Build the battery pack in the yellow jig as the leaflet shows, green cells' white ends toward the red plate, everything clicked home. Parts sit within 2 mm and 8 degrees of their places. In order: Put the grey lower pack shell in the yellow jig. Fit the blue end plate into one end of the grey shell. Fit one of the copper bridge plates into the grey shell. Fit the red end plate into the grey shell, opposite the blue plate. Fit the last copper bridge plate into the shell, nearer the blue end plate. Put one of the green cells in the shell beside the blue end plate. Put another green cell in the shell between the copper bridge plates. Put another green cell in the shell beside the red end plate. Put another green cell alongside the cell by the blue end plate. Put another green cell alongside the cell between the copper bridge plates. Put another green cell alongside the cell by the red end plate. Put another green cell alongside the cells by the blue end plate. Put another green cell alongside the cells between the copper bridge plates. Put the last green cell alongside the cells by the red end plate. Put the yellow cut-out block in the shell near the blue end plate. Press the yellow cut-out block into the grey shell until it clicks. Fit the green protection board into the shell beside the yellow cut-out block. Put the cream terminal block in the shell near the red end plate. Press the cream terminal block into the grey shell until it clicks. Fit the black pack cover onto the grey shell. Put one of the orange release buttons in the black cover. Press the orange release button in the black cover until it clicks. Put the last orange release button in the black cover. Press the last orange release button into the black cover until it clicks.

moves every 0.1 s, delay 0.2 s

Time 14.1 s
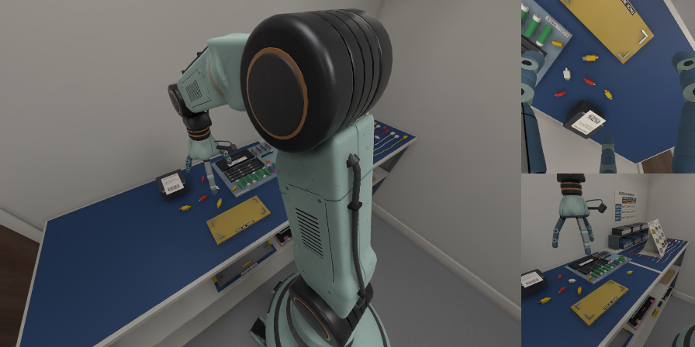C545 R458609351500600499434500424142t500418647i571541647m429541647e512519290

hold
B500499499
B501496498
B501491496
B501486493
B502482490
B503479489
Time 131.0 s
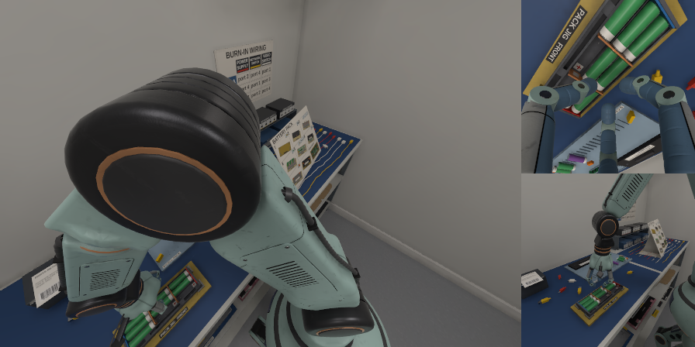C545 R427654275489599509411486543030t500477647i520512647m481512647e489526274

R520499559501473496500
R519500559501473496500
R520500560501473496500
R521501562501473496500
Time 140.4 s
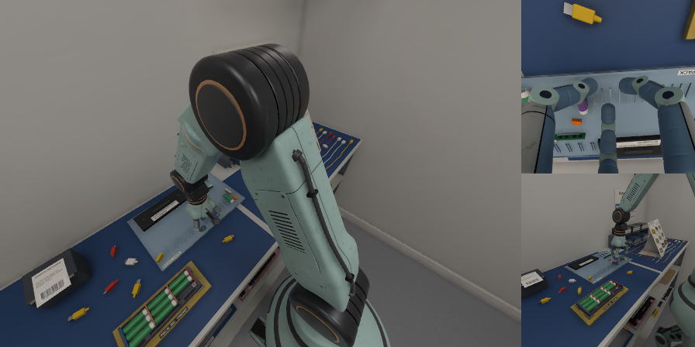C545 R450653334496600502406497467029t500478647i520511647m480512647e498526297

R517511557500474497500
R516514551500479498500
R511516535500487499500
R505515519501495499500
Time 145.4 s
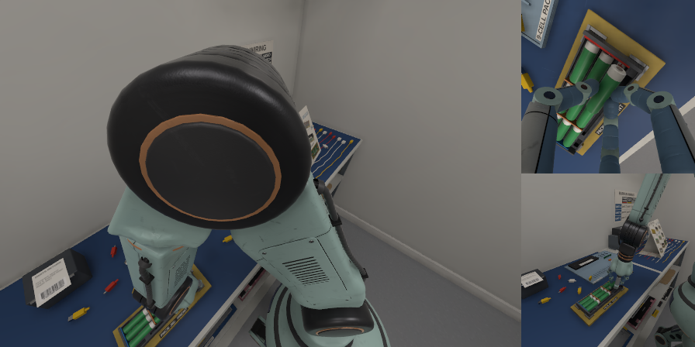C545 R443660278479596519574528438011t500480647i507508643m494508644e494523273

hold
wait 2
R500500501
hold
hold
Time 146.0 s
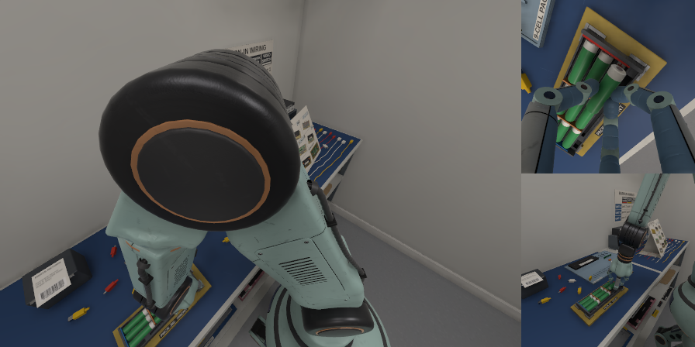C545 R443661278479596518573528438011t500480647i507508643m494508644e494523273

hold
R500503501
R501507501499501501500m507492495
R501510500t500511495i497495497m503495497
R501509499t500504498i505499501m495499501
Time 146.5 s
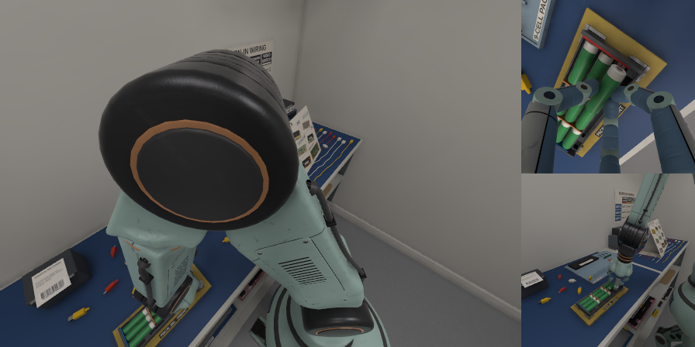C545 R443662278479596518574528438011t500480647i507508643m494508644e493523274

Rt500499499i511503503m489503503
R500500500t500499499i512503503m488503503
Ri511502503m489502502
Rm495501501
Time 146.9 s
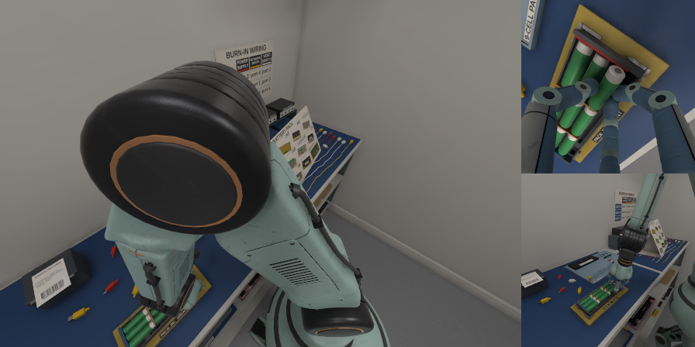C545 R443665278478596518573528437016t500479647i510509644m490509645e490525274

R500500500i501500500m499500500
Ri499500500
hold
hold
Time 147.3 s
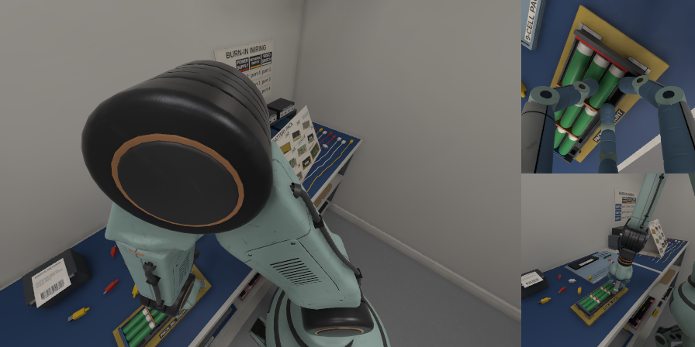C545 R443665278478596518573528437028t500479646i520511647m481511647e490525274

R500495500i499500500
R499489500
R497482502499504500500t500504499i494497498m505497498
R494478505498509501500t500508497i489494495m511494495
R489480508495520502500t500502499i497498499m503499499
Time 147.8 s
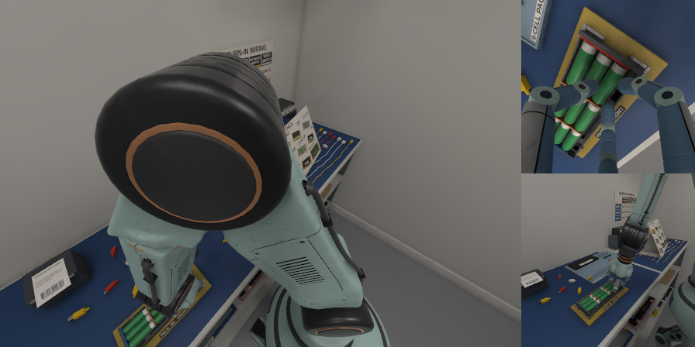C545 R443661278479596518572528437027t500479646i519511647m481511646e493524274

R485487511492531503500t500497501i503502502m497502502
R483493513490536503500t500496502
R482495514490537502500
R482496514491536502500
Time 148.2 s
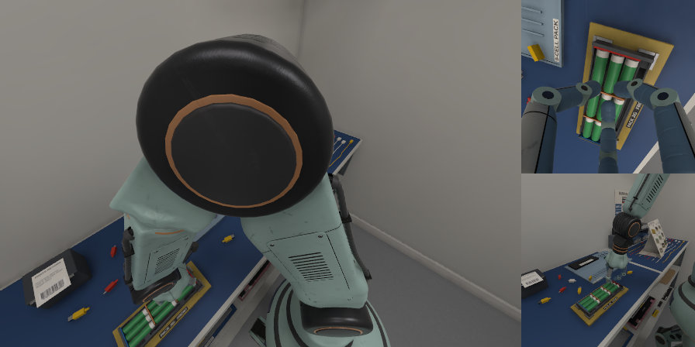C545 R438654282481597516544523413020t500481646i515509646m485509646e498521275

R482497513492536502500
R483499513493537501500i501500500
R482500513493537501500
R482500514493537501500
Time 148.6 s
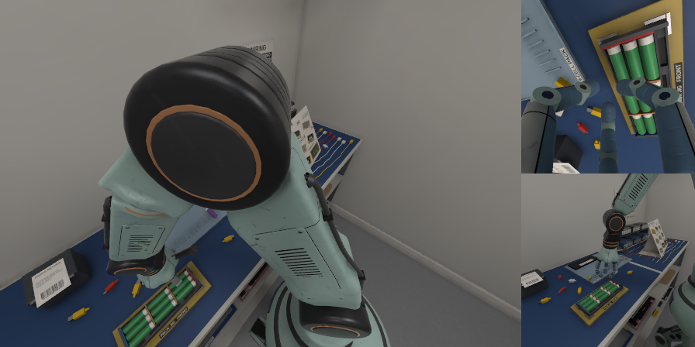C545 R430652287486598511490510401023t500480646i517510647m483510646e494523278

R482500514494536501500
R483501513494536500500
R483501513495537500500
R482502514495538500500
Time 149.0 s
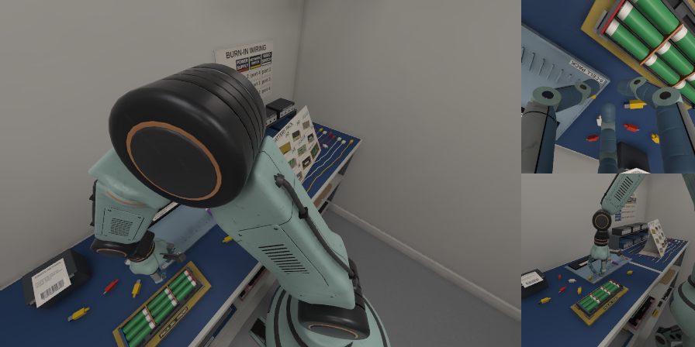C545 R423653293491599508438500421024t500480646i517510647m483510646e488527281

R482503513495537499500
R483504513496536499500
R484506513497536499500
R485508511497535499500
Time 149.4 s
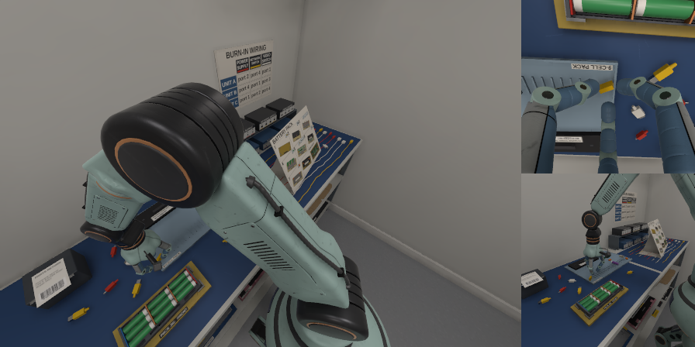C545 R415653298496600504405497468024t500480646i517510647m483510646e481532284

R486510510497530498500
R490513508498521499500
R494513504499512500500
R497508502500505500500
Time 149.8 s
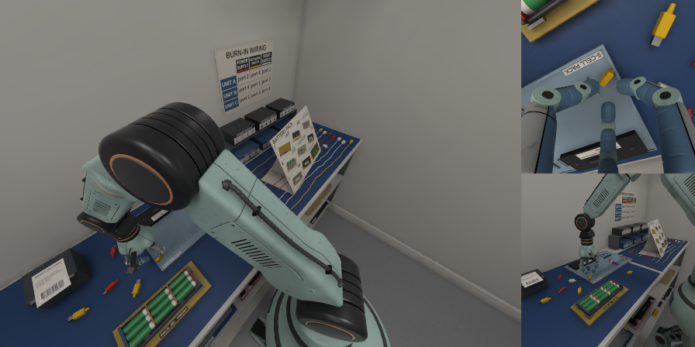C545 R409657303500600500401500516024t500480646i517510647m483510646e474539288

hold
hold
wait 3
R501500499
hold
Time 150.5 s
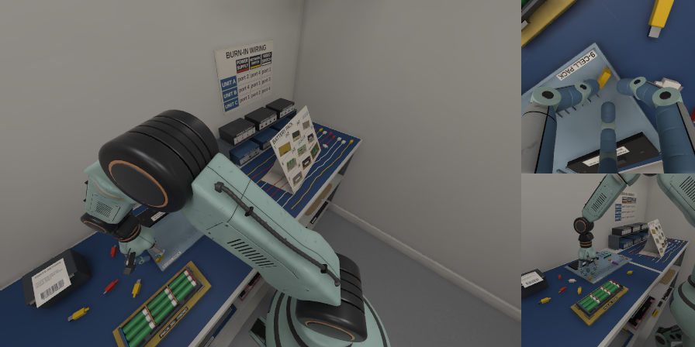C545 R407660304500600500403500523024t500480646i517510647m483510646e471542289

hold
hold
R501508500
R502515501500499500500
R501517501
